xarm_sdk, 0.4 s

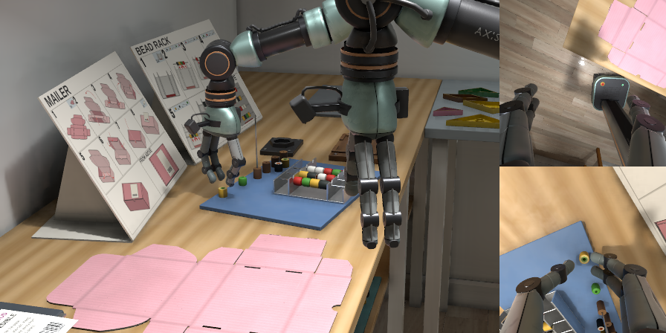R 523 -360 54, 0 0 -100, 61 -79 0, 23, tips 0 -21 145, 12 19 147, -12 19 147. L 396 363 262, 0 0 -100, 0 -100 0, 126, tips 0 75 145, 12 -74 147, -12 -74 147. Base. Camera 586 1206 599, -7 -95 -32, -100 8 -2
right.set_servo_cartesian([522.7, -360.5, 53.7, 179.8, 0.0, 37.8])
right.set_gripper_position(155)
right.move_thumb(0.0, -20.8, 145.5)
right.move_index(11.5, 19.3, 146.7)
right.move_middle(-11.5, 19.3, 146.8)
left.set_servo_cartesian([395.9, 363.4, 261.5, 179.9, 0.1, 0.0])
left.set_gripper_position(850)
left.move_thumb(0.0, 75.1, 145.4)
left.move_index(11.5, -74.1, 146.5)
left.move_middle(-11.5, -74.1, 146.5)
base.move(0.0, 0.0, 0.0)

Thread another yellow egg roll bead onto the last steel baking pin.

right.set_servo_cartesian([522.2, -360.3, 26.9, 180.1, -0.1, 40.2])
right.set_gripper_position(63)
right.move_thumb(0.0, -13.5, 145.5)
right.move_index(11.5, 11.8, 146.8)
right.move_middle(-11.5, 10.7, 146.9)
left.set_servo_cartesian([396.2, 363.3, 261.4, 180.0, 0.1, 0.0])
